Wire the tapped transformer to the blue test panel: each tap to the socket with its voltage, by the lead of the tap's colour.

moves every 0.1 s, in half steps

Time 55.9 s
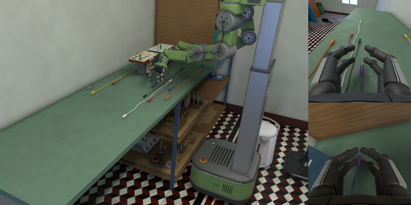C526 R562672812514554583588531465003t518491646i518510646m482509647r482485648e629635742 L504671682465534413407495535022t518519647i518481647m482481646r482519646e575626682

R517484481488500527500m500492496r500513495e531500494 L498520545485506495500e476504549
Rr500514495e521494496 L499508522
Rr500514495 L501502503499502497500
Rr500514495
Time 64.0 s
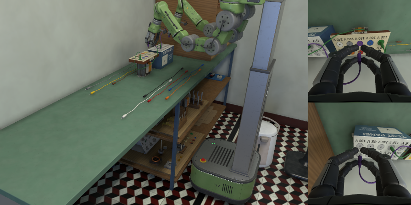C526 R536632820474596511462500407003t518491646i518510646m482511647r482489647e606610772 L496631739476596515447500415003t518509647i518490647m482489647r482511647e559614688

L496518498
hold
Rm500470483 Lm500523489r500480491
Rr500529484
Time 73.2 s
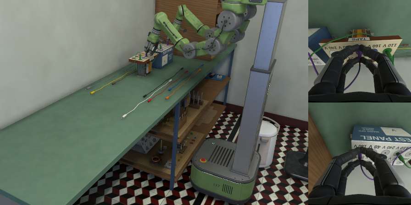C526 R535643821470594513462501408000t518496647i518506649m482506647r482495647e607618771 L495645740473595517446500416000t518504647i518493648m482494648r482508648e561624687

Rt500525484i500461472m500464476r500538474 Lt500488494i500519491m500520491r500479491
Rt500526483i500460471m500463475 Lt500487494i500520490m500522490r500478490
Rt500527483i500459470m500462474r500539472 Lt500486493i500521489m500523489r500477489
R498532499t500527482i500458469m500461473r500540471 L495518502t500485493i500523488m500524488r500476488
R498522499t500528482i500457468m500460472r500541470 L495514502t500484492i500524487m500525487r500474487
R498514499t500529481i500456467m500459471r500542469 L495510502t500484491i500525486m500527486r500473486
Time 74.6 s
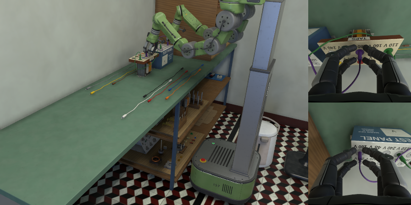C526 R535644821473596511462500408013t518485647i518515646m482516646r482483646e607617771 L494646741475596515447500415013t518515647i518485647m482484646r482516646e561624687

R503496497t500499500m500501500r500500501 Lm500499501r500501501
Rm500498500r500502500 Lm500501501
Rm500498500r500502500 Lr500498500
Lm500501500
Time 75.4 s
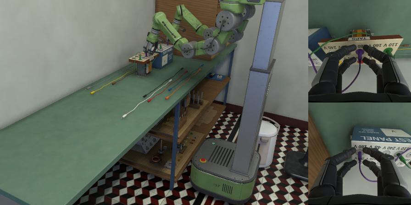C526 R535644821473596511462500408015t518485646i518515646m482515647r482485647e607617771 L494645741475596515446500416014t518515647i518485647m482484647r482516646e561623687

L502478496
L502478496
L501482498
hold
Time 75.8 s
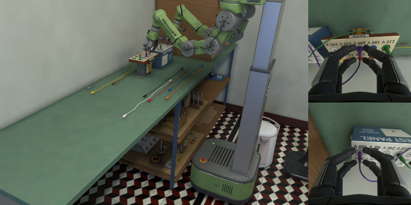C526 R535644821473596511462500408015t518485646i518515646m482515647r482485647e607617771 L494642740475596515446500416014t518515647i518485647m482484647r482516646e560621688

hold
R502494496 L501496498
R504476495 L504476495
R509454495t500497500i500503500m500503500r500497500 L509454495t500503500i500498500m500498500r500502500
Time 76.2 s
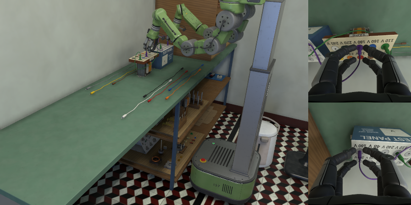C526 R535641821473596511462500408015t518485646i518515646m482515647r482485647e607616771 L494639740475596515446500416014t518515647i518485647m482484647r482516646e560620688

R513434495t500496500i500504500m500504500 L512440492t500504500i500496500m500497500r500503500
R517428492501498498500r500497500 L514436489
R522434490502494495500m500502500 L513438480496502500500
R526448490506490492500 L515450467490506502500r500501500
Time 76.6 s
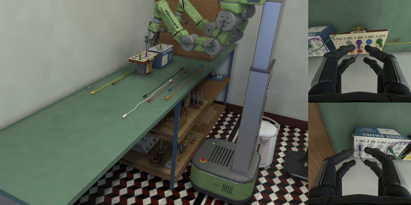C526 R539627819475596512464502407022t518481647i518519646m482519647r482482647e607608771 L497626737475596514446498416022t518519647i518481647m482482647r482518646e560613688

R535474489514482484500 L514480443480510506500
R545498487521472477500 L517510418467514510500
R552514486526466470500 L516532400458516512500
R554520487529464469500 L517542392454518515500
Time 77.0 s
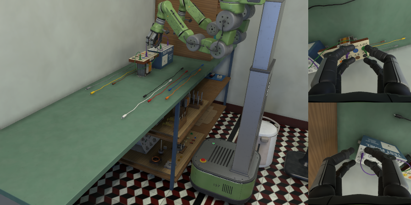C526 R548627818487596523486521403022t518481647i518519646m482519647r482481647e610605766 L499628720468595495438475425022t518519647i518481647m482481647r482519646e567610682

R554524487529462469500 L517548387451520516500
R551526488527462468500 L516550385450522515500
R551526488528462466500 L515552386450520515500
R552524486528462466500e533548460 L515552388450520513500e573532438
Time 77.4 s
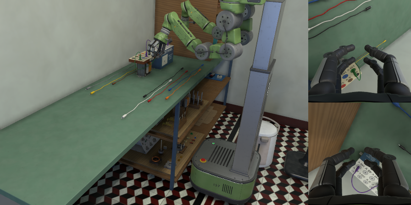C526 R560632816500591541519540410022t518481647i518519646m482519647r482481647e618609757 L502638696455584470433446449022t518519647i518481647m482481647r482519646e580621672

R550524485529464469500e534558463 L514552390453520512500e546504461
R548528482527464468500 L512550394455522508500
R538534473527466464500 L507548405458526501500
R523540464524472460500 L500544417461526489500
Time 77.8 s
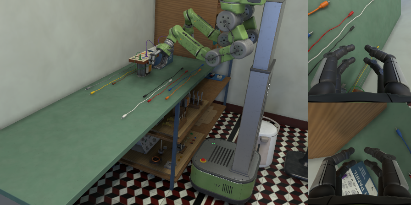C526 R569638812508580559551548428022t518481647i518519646m482519647r482481647e627619748 L503648675447571454428433480022t518519647i518481647m482481647r482519646e593626659

R501552448522478455500 L490542428463526479500
R484560438521482452500 L485542434465526471500
R474566430522484451500 L484542438465528469500
R472568424520486450500 L485540441466528468500
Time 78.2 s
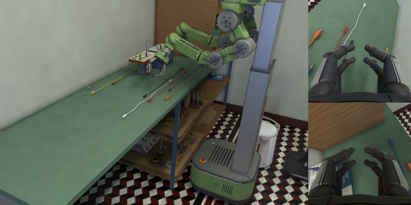C526 R565651799525564573574535443022t518481647i518519646m482519647r482481647e626622742 L500657661451569446415448511022t518519647i518481647m482481647r482519646e595628655

R473568422520486450500 L487540442466526468500
R474568425519486452500 L487540442468526468500
R473570427519486452500 L487542442467526470500
R473568427518486453500 L486540443469526471500
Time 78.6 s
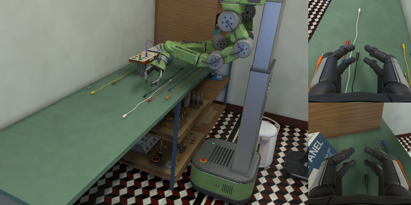C526 R560664784537541584588513455022t518481647i518519646m482519647r482481647e614622737 L497665649456566439411474537022t518519647i518481647m482481647r482519646e594629655

R477564433514488463500 L487540446474522475500
R482556442510492474500 L491536452479518482500
R491534465505496485500 L495522472489510491500
Re493516495 Le498500499
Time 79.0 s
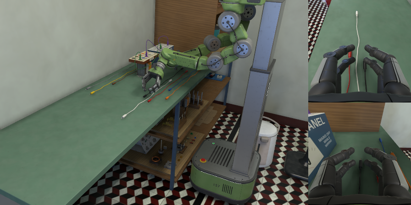C526 R556673774538528588592500460022t518481647i518519646m482519647r482481647e601623730 L494672640457563436413490548022t518519647i518481647m482481647r482519646e594630654

L504496502500500500500
R505500502
L502496501
hold
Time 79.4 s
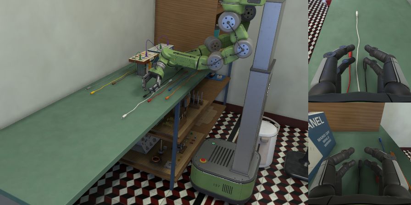C526 R556674774538529588592500460022t518481647i518519646m482519647r482481647e602625730 L495672641457563436413490548022t518519647i518481647m482481647r482519646e594630654

hold
hold
R504498502
hold
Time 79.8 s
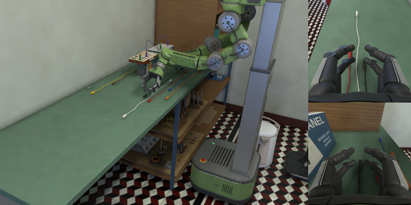C526 R556673774538529588592500460022t518481647i518519646m482519647r482481647e602625730 L495672640457563436413490548022t518519647i518481647m482481647r482519646e594630654

L501498503
hold
R502500501 L502498501
R504512506
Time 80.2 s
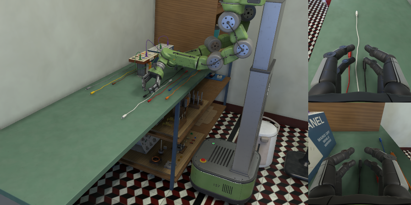C526 R556674774538529588592500460022t518481647i518519646m482519647r482481647e602625730 L494672641457563436413490548022t518519647i518481647m482481647r482519646e594630654

R508532512
R507544514500502500500
R505538509
R503524503
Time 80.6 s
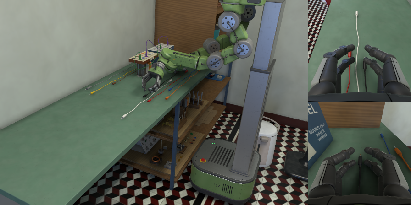C526 R557682776539529587591500459022t518481647i518519646m482519647r482481647e601629731 L494672641457563436413490548022t518519647i518481647m482481647r482519646e594630654

R504510502
hold
Rt500505500i500495500m500495500r500505500
Rm500495500r500505500
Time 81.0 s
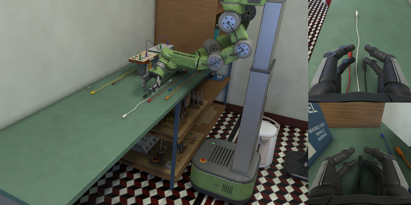C526 R557682776539529588591500459019t518483647i518518647m482519647r482482647e601629731 L495672640457563436413490548022t518519647i518481647m482481647r482519646e594630654

Rt500505500r500505500
R504506502t500505500i500495500m500493499r500506499
Rt500505500i500495500r500507499
Rt500505500i500495500m500492499r500507499
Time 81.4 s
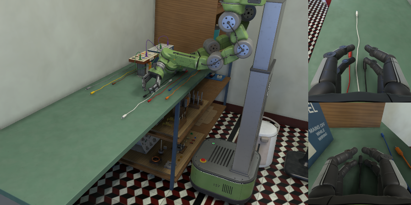C526 R557682776539528588591500459007t518489647i518512647m482519648r482487647e600629731 L495672640457563436413490548022t518519647i518481647m482481647r482519646e594630654

Rt500505500i500495500m500492499r500506500
Rt500505500i500495500m500492499r500505500
Rt500505500i500495500m500491498r500505500
Ri500495500m500490498r500506499
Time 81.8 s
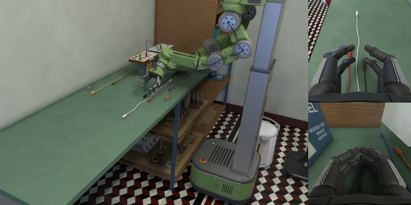C526 R557682776539528587591500459000t518494647i518508647m482519649r482492647e600629731 L495672640457564436413490548022t518519647i518481647m482481647r482519646e594630654

Rt500497500i500502500m500489498r500499500
Ri500502499m500488497r500498499
Rm500486496
R505506504m500485496r500498499
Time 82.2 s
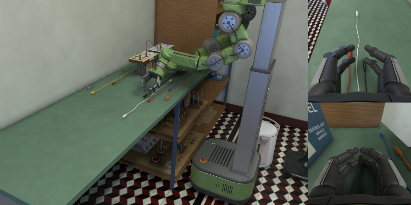C526 R557682776539529587591499459002t518491647i518509647m482517649r482490646e600629731 L495672640457564436413490548022t518519647i518481647m482481647r482519646e594630654

R505498504498502504500t500499500m500484495
R504484502498502505500m500484495
R503474499495506511500m500487495
R504474495492512518500m500489495r500505499
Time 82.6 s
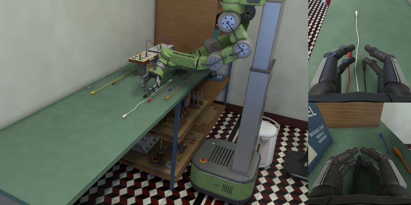C526 R557679776541533585590503456003t518490647i518510646m482508647r482484648e602628731 L494672641457563436413490548022t518519647i518481647m482481647r482519646e594630654

R508480492489516526500r500507498
R507486490487518529500m500491496r500509498
R507490490486520531500m500492496r500510497 L504498506491500505500
R504490491484522530500r500512496 L507500514480500511500
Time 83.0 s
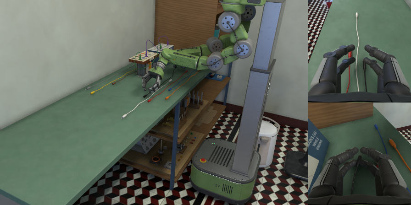C526 R558677774542550576581516444003t518490647i518510646m482508646r482484648e606627733 L495671641456560433413490549022t518519647i518481647m482481647r482519646e594630654

R506492492484522530500m500493497r500513496e513486510 L505504522469500515500
R507492490484522530500r500514496e515480511 L502506529464498512500e480516522
R508492488484520530500r500514495e519482511 L495510537464494508500e459516534
R507494490485520528500m500492496r500514495e524486511 L488516541463492503500
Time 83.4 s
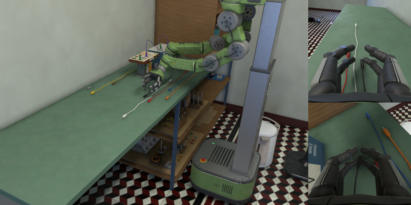C526 R559676771540567563567525430003t518490647i518510646m482510647r482487648e610624735 L494673647454538420412496548022t518519647i518481647m482481647r482519646e590633658

R506494492488516523500r500514495 L486510536471492502500
Rr500514495 L494504519
R503498499498504504500r500514494 L500500504497500501500
Rr500514494
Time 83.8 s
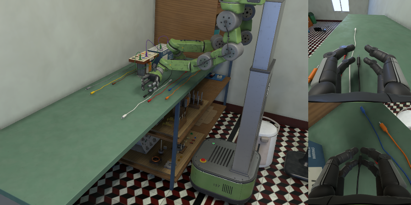C526 R559675770538573557561527425003t518490647i518510646m482512647r482489647e612623736 L493674651456529415411500546022t518519647i518481647m482481647r482519646e583633664

Rm500489495r500514494
Rm500488495
Rr500514494
Rm500487495
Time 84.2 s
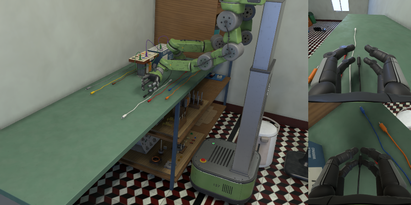C526 R559675770538572557561527425003t518490647i518510646m482512647r482489647e612623737 L493674651456529415411500546022t518519647i518481647m482481647r482519646e583634664

Rm500486495
Rm500486494
Rm500485494r500515494 L501500498
L497518492500496500500
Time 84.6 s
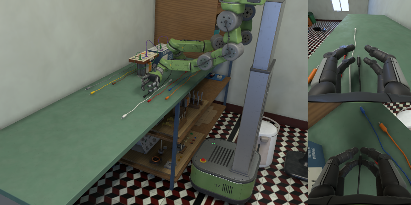C526 R559675770538572557561527425003t518490647i518510646m482512647r482489647e612623736 L492674650456529415411500546022t518519647i518481647m482481647r482519646e583634664

L494540484500492500500
Rm500484493r500515493 L496544485
L497534492500496500500
Rm500483493 L502518496
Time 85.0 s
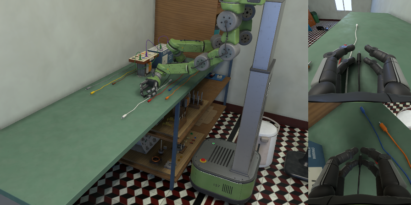C526 R559675770538572557561527425003t518490647i518510646m482512647r482490647e612623736 L491682648460529413409500542022t518519647i518481647m482480647r482519646e579635665

hold
Rm500482493 Lt500494500i500505500m500506500r500496501
Rm500482492r500516493 L503506499m500506500r500495500
Lt500494500i500505500
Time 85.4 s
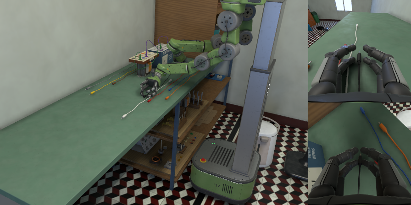C526 R559675770538572557561527425003t518490647i518510646m482512647r482489647e612623736 L491682648460529413409500542013t518514647i518484647m482481648r482517647e578635666

Rm500482492 Lt500494500i500506500m500507499r500493499
Rm500481492 Lt500494500i500505500m500508499r500494500
Rm500481491 Lt500494500i500506500m500508499r500495500
Rr500517492 Lt500494500i500506500m500509499r500495500
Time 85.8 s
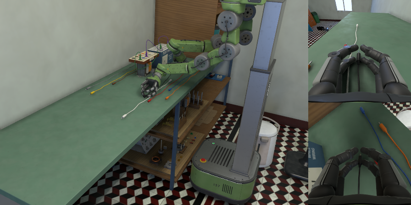C526 R559675770538572557561527425003t518490647i518510646m482512647r482489647e612623737 L491682648460529413409500542001t518507647i518490647m482482648r482511647e578635666

Rm500480491 Lt500494500i500506500r500494500
Lt500503500i500499500m500509498r500499500
Lt500504499i500499499m500511497
Rm500480490 Lm500512496r500501499
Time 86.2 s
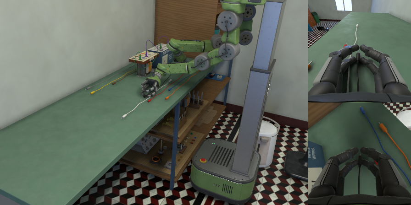C526 R559675770538572557561527425003t518490647i518510646m482511647r482489647e612623737 L491682648460529413409501542001t518508647i518491647m482483649r482509647e578635666

Rm500479490 Lm500514496
R500492500498500504500r500518491 L501500498m500515495
R497476503494500513500 L502484501505500502500m500516495r500500499
R495464507488502521500m500479490 L505468504510496507500m500514495
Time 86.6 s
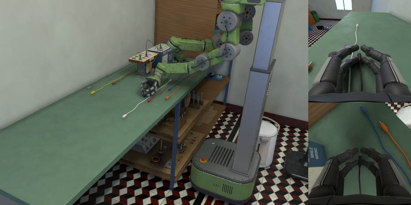C526 R558673771534576555559529424003t518490647i518510646m482511647r482489647e614623737 L491680648460531414409499542002t518509646i518491646m482490647r482514648e579635665

R497458507487504525500 L510458511518492513500m500512495
R501458507488504523500m500478489r500519491 L517460516524488515500r500494498
R499458508489502524500 L518462519529484517500m500509496r500492498
R496460509489502524500 L517466521532484516500m500508496r500490497
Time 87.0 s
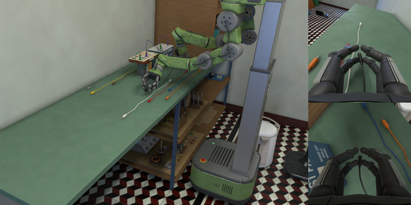C526 R557664772520586548552532421003t518490647i518510646m482511647r482489647e620622739 L494672652464542417407482532002t518509646i518491646m482492646r482516648e581633664

R494462508488502523500 L514466522532484516500r500489497
R498468505489502519500m500477489r500520491 L514474517525486513500m500507496r500488496
R499482502495502511500 L509486509514492508500r500487496
Lr500487495
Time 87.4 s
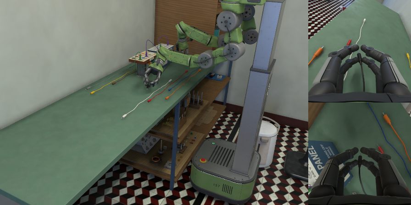C526 R556659773511590542547533418003t518490647i518510646m482511647r482489647e623623740 L497669655466552421407471521002t518509646i518491646m482490646r482514648e583631663

Rm500477488r500520490 Lr500487495
Rr500521490 Lr500487495
Lr500486495
R502496501499500502500m500476488 L504496502502500501500m500510496
